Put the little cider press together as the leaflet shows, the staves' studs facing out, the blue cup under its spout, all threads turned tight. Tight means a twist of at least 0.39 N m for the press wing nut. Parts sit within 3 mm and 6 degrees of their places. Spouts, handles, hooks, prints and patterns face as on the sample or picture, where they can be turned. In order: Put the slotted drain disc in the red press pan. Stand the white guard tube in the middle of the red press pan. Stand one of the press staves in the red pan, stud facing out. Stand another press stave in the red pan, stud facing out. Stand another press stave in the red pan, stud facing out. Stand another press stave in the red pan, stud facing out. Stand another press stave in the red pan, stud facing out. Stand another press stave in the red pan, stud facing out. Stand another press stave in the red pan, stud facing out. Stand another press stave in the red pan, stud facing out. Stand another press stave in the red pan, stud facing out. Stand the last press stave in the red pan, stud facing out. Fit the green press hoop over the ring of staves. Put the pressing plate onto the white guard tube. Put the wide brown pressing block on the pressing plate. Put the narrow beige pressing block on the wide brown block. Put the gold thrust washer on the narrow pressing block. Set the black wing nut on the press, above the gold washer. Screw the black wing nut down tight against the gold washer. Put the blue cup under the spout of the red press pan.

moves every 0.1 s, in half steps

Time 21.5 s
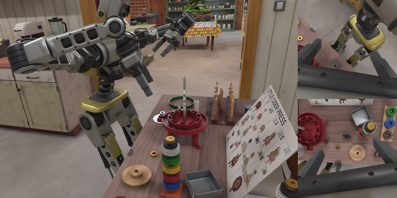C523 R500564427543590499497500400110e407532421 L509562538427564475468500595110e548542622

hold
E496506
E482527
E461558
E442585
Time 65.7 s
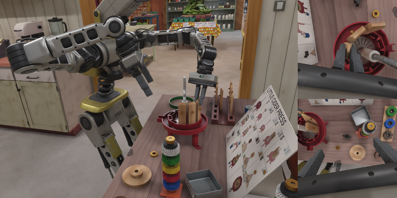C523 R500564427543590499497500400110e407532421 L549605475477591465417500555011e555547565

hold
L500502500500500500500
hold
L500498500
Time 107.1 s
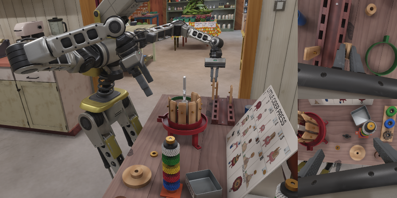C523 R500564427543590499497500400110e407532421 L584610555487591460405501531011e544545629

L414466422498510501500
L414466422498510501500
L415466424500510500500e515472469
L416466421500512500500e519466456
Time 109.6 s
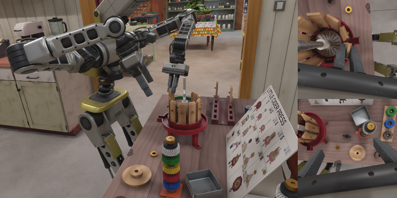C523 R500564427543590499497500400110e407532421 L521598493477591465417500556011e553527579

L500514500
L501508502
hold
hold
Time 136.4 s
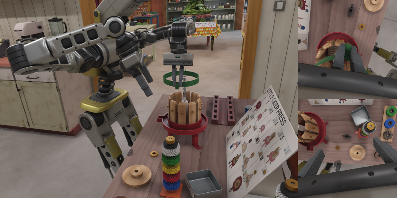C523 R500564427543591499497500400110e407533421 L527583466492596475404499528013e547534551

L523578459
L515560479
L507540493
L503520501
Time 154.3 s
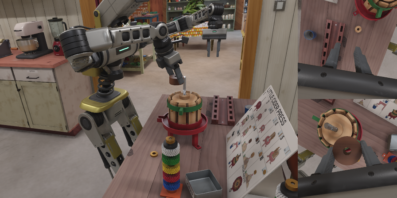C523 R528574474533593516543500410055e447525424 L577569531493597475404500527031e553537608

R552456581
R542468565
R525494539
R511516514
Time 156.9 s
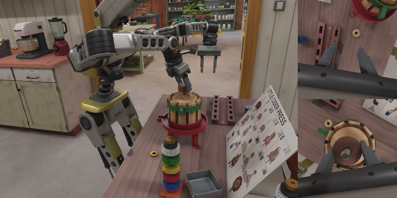C523 R537589486534593516543500410055e464527431 L570588528492596472404500528048e553546612

R500528500 L462612482494500502506
R500514500 L462614482494500502500
R500508500 L463614483496500500510
R500504500 L463612483494500502500e502536489
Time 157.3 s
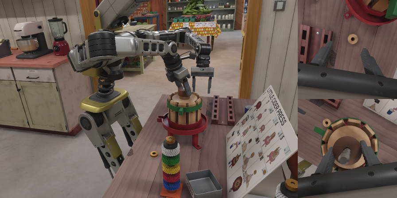C523 R537595486534593516543500410055e465529430 L561616524491594468404500528064e553556612

R499504498500500500517 L463608483e502540484
L470594486497502502500e501544483
R499502498 L476578489496502500500e500534486
R495490496 L487556494
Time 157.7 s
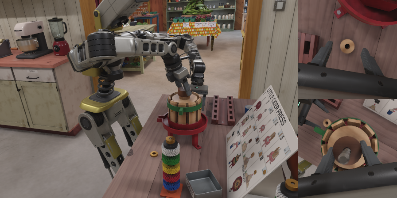C523 R537595486534592516543500410055e464529430 L554638521489593465404500529064e553564608

R486476493 L496536498
R467460486500494500500 L499516498
R446450475500488500500
R421452463500480500500
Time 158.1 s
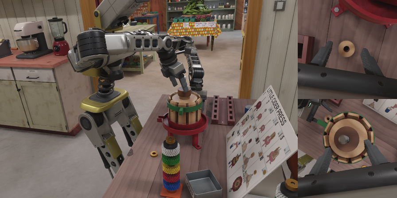C523 R530587482534592518547500412072e456527427 L553642520489593464404500529064e553566607

R400458453499472503500
R393460448499468503500 L500500500
R391462449500468500500e377524475
R390462448500468500500
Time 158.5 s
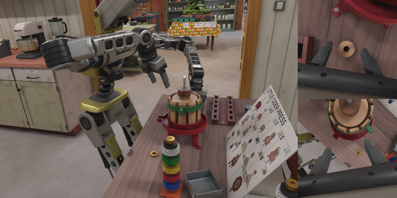C523 R507578471529593524565499424072e430531419 L553642520489593464404500529064e553566607

R391462449499468503500
R404468455499472503500
R421474463501476502500
R442480473501482502500
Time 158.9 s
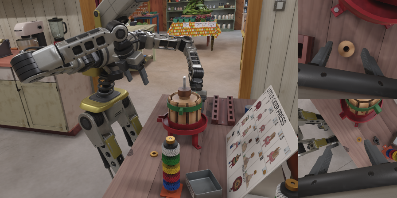C523 R486571462523592530579499439072e409539419 L553642520489593464404500529064e553566607

R465486482498490501500
R483494492
R494500499499498503500
R500500500
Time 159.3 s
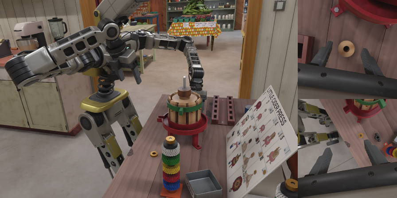C523 R481569459521593530582500443072e405541420 L553642520489593464404500529064e553566607

R502500499
L500502500
L500516500
L500530500498498501500
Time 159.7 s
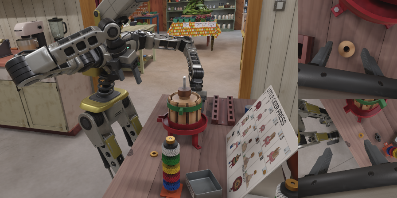C523 R481569459521593531582500443072e405541420 L553644520489593465404500529064e553567607

L500536500
L498534501500500500500
L500522500
L500510500500500500471
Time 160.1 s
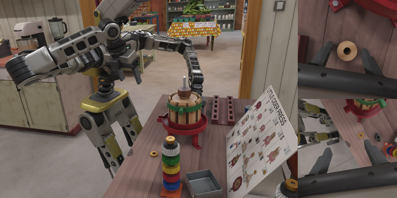C523 R481569459521593531582500443072e405541420 L553650520489593464404500528064e553570606

hold
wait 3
L500500500500500500494
L500498500
L500488500
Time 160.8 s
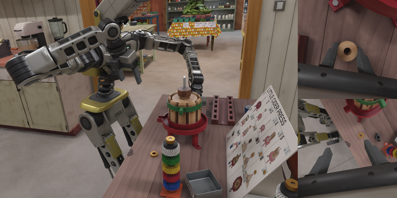C523 R481569459521593531582500443072e405541420 L553651520489593464404500528040e553570606

L500472500
L502450499
L501430494
L503408491
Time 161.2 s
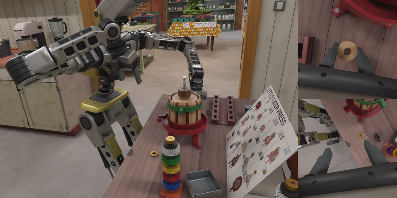C523 R481569459521593531582500443072e405541420 L553642520489593464404500528040e553566608

L502392489
L504384488e506450501
L503382486e506450494
L496384479e507452486
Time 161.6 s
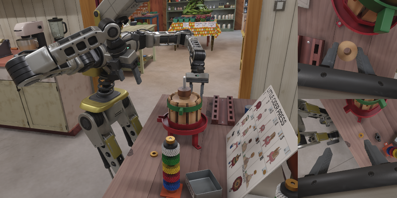C523 R481569459521593531582500443072e405541420 L554615517490593464404500528040e554556608

L488388470e508452471
L482392457
L474398445
L466408436
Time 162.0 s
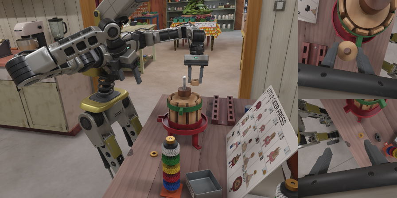C523 R481569459521593530582500443072e405541420 L550591508489593464404500528040e556545600

L459418429
L454424425
L453430423
L458442432
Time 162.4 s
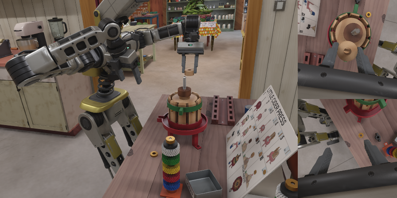C523 R481569459521593530582500443072e405541420 L542575494489593464404500528040e556536582

L467460445e485466443
L479490468
L492514488
L499516498
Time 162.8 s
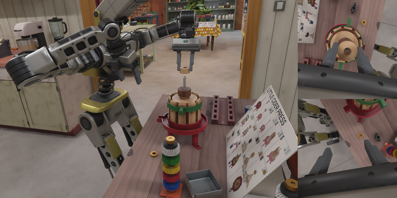C523 R481569459521593530582500443072e405541420 L535570484489593464404500528040e554532574

hold
hold
hold
L500508500
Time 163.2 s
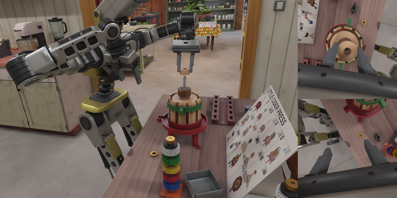C523 R481569459521593530582500443072e405541420 L535571484489593464404500528040e554533574

L500516500
L500520500
L500520500
L500518500
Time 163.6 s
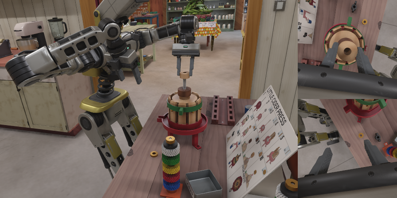C523 R481569459521593531582500443072e405541420 L535575484489593464404500528040e555534574

L500516500
L500510500
hold
hold
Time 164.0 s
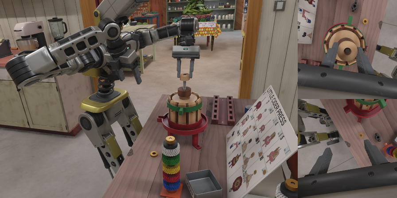C523 R481569459521593531582500443072e405541420 L535577484489593464404500528040e555536574

R502512499 L500508500
R508530497 L500520500
R514552496497502502500 L500536500
R518574495495504503494 L501544502
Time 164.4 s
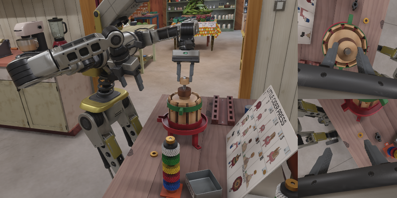C523 R483577459520594529582500442071e406543419 L535583484489593464404500528040e555538574

R523596495495504503500e511508495 L501536502
R526610493493506504500 L500526500
R528616491493506504500 L500516500
R528620491493504504494 L500510500
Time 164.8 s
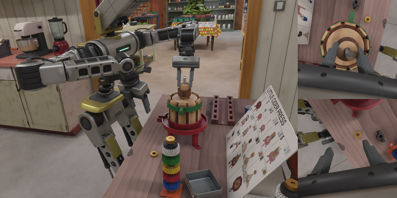C523 R488599457518595525580500440066e411545418 L535588484489593464404500528040e556541575

R530620490493504504500
R530618490493506504495e558518491 L500504500500500500518
R530618490493506504500e568518494
R530614490492506503500e569526496 L500500500
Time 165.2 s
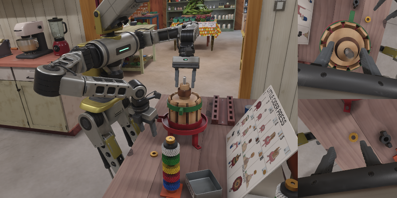C523 R495629455515597519577501437055e424549416 L535588484489593464404500528058e556541575

R523602492494504502500e558532501 L503488505
R517584494497504502500e550528503 L506476513
R512558497 L515464533
R506534498497500499500 L526458555
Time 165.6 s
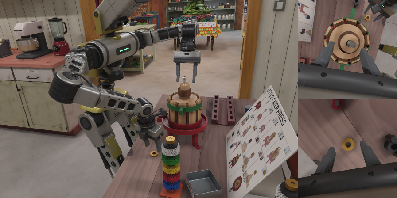C523 R499645454514598516576500435055e435555416 L538582489489593464404500528058e556539578

R502516499 L541464581
L551470598
R500500500 L554472606
L554474606e482500597
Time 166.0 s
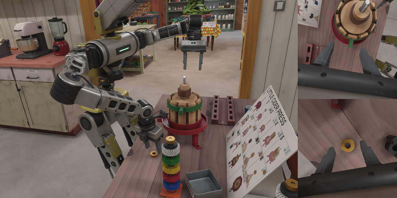C523 R499646454514598516576500435055e436556416 L549575511489592463404500528058e556540599

L556474604
L555474603
L547476591
L539480575
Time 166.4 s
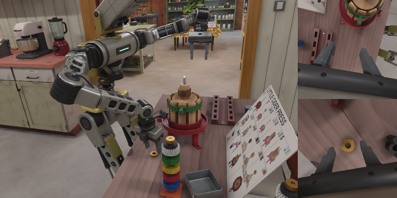C523 R499646454514598516576500435055e436556416 L560570532489592463404500528058e550541617

L528488551
L518492531
L509496513
L502500503
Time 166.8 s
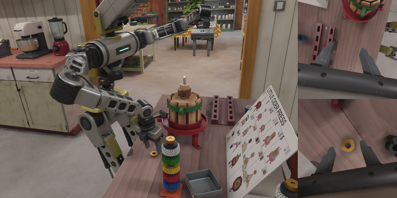C523 R499646454514598516576500435055e436556416 L563568538489592463404500528058e547542622

hold
hold
R501522502 L500500500
R504540502
R504530502
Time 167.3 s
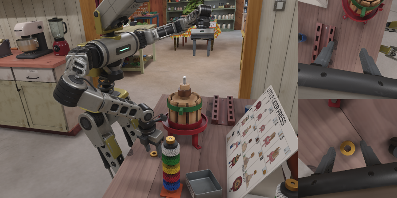C523 R499652454514598516576500435055e438558417 L563569538489593464404500528058e547542622

R501510502500502500472
R500502500
hold
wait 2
R500500500500500500493
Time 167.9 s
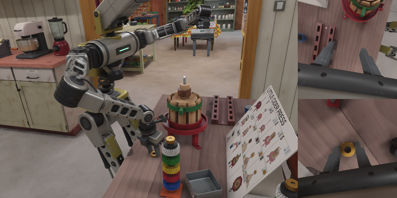C523 R499652454514598515576500435032e438559417 L563568538489593464404500528058e547542622

R500498500500500500504
R500488500
R501472502
R507450507
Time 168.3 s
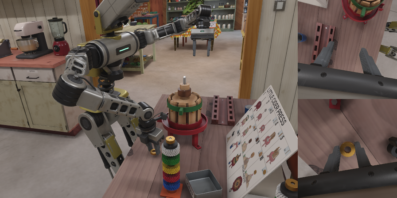C523 R500648455514598515576500435032e437558417 L563568538489593464404500528058e547542622

R512432511
R522412519e506462498
R531398525e517454504
R535392528e519452504
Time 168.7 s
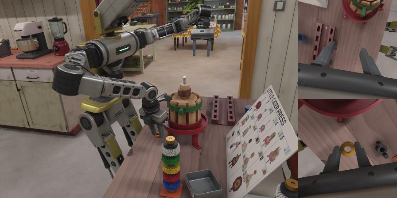C523 R505628459514598515576499435032e438550417 L563569538489593464404500528058e547542622

R532392527e522454507
R533390529e525454510
R533390529e528454513
R537392531e533450517
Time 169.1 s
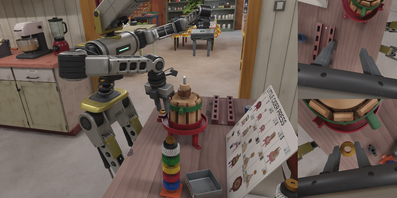C523 R511606465514598515576500435032e443539419 L563569538489593464404500528058e547542622

R541394533e539450523
R547398539e547450529
R553404545
R559416550
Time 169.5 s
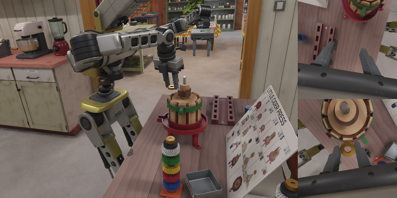C523 R523581475514598516576500435032e454528425 L563568538489593464404500528058e547542622

R564428554
R561442551
R550460541
R530490524
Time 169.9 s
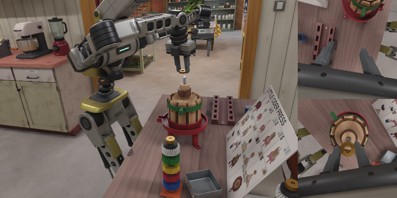C523 R534570484513598515576500435032e467522435 L563569538489593464404500528058e547542622

R511514510
R503516501
hold
hold
hold
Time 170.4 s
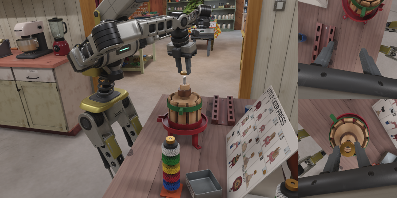C523 R536572485514598516576500435032e469523436 L563568538489593464404500528058e547542622

R501508502
R503516501
R503520501501498502500
R501520502
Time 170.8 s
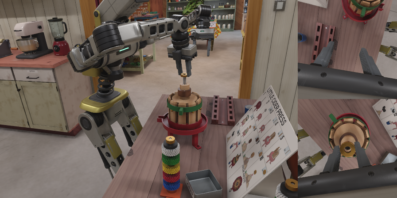C523 R536575485513598516576500435032e469524436 L563568538489593464404500528058e547542622

R500518500500500500500
R500516500
R500510500
hold
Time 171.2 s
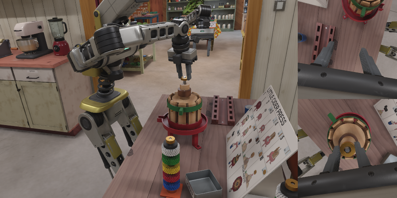C523 R536579486513598516576500435032e470526435 L563568538489593464404500528058e547542622

hold
hold
R500508500e498496501
R500518500
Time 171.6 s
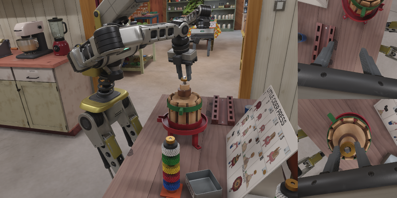C523 R536579486513598516576500435032e470526435 L563569538489593464404500528058e547542622

R500522500
R500522500
R500514500
R500508500
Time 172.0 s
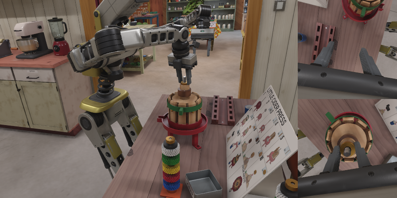C523 R536584486513598516576500435032e470527435 L563568538489593464404500528058e547542622

hold
R499504498500500500517
hold
R500504500
hold
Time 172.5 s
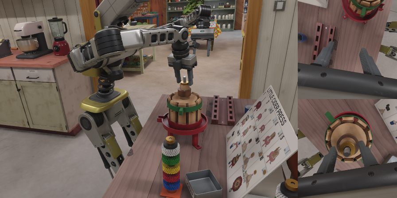C523 R536584485513598516576500435049e470527435 L563569538489593464404500528058e547542622

R500498500
R494490494500502500500
R489482486498506501509
R471490466497516502500
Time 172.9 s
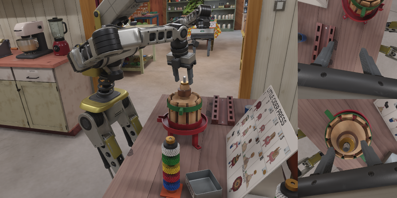C523 R534582483513598515574500432058e469526434 L563568538489593464404500528058e547542622

R452506448498528504511
R437524429496540505500
R432536418494548506508
R442556414495552508500e432514465
